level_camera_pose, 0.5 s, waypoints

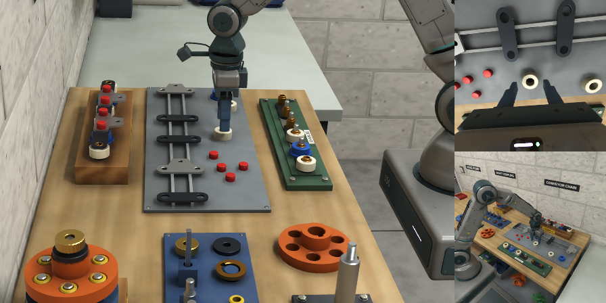R 23 656 1475, 1 100 0, -8 0 100, 54. Base. Camera 698, 2 44 90, 100 -5 0
R506664619501600500492500600054 B500500500

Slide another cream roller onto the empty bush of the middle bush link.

R506670618500600500492500600054
